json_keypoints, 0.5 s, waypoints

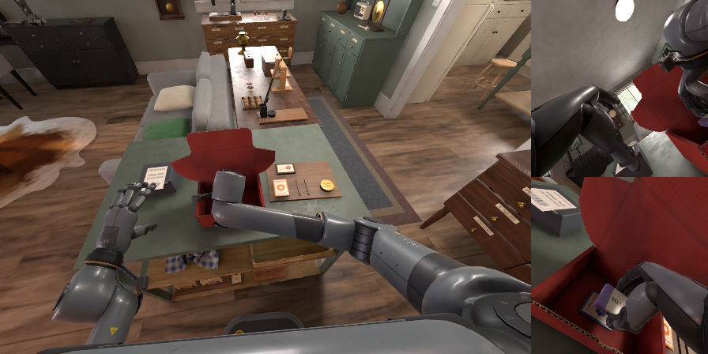R 522 93 80, 0 2 -100, 100 9 0, 43, tips 16 15 124, 26 75 124, 6 75 125, -15 75 121. L 424 290 192, 82 -12 -56, -56 8 -83, 96, tips 17 13 122, 29 -106 123, 6 -107 125, -18 -107 121. Base. Head -4 50. Camera 127 -4 649, 64 -5 -77, -7 -100 0
{"right": {"points": [521.9, 91.5, 200.0, 490.6, 90.4, 80.0, 553.3, 96.2, 80.1], "thumb": [16.1, 15.2, 123.7], "index": [26.1, 74.6, 124.5], "middle": [5.6, 74.7, 124.5], "ring": [-15.1, 74.7, 121.1]}, "left": {"points": [326.1, 304.5, 259.7, 391.6, 294.4, 144.0, 456.6, 285.7, 239.7], "thumb": [16.9, 12.6, 122.0], "index": [29.1, -106.0, 123.5], "middle": [5.6, -106.9, 124.6], "ring": [-18.0, -107.0, 121.0]}, "base": [0.0, 0.0, 0.000], "head": [-0.069, 0.873]}

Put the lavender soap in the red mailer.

{"right": {"points": [521.3, 89.7, 147.6, 497.6, 90.2, 27.5, 545.8, 94.6, 27.8], "thumb": [17.6, 31.5, 121.8], "index": [25.1, 65.6, 122.8], "middle": [5.6, 69.4, 123.4], "ring": [-15.0, 72.2, 121.1]}, "left": {"points": [326.1, 303.6, 259.8, 391.7, 293.7, 144.2, 456.6, 284.8, 239.9], "thumb": [16.8, 12.6, 122.0]}, "base": [-0.1, 0.0, 0.000]}
